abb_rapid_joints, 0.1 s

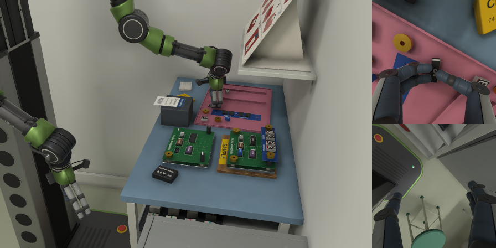R joints 1 -37 91 19 -71 31, 147 -205 723, 26 -13 -96, 70 -65 28, 126, tips 0 -75 146, 12 74 147, -12 74 147. L joints 10 18 56 -40 -83 -74, 524 372 811, 0 1 -100, -31 95 1, 6, tips 0 12 129, 12 -12 130, -12 -12 131. Torso joints 767. Base. Camera 601 -958 1503, -13 85 -51, 99 16 2
T_ROB_R: MoveAbsJ [0.8,-37.2,91.3,19.5,-71.1,30.7], vmax, fine, tool0;
T_ROB_R: g_MoveTo 126.1;
T_ROB_R: Set_thumb [0.0,-74.9,145.6];
T_ROB_R: Set_index [11.5,73.7,146.7];
T_ROB_R: Set_middle [-11.5,73.7,146.7];
T_ROB_L: MoveAbsJ [10.1,18.3,55.8,-40.3,-82.8,-73.8], vmax, fine, tool0;
T_ROB_L: g_MoveTo 6.3;
T_ROB_L: Set_thumb [0.0,11.9,129.2];
T_ROB_L: Set_index [11.5,-11.6,130.4];
T_ROB_L: Set_middle [-11.5,-11.5,130.6];
Set_torso [766.9];
Set_base [0.0,0.0,0.0];

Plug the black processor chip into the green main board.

T_ROB_R: MoveAbsJ [0.9,-37.2,91.3,19.4,-71.1,30.7], vmax, fine, tool0;
T_ROB_R: Set_index [11.5,73.6,146.7];
T_ROB_R: Set_middle [-11.5,73.6,146.7];
T_ROB_L: MoveAbsJ [9.3,16.3,61.5,-40.2,-84.9,-77.2], vmax, fine, tool0;
T_ROB_L: g_MoveTo 0.0;
T_ROB_L: Set_thumb [0.0,3.8,125.0];
T_ROB_L: Set_index [11.5,-5.6,126.8];
T_ROB_L: Set_middle [-11.5,-5.5,127.0];
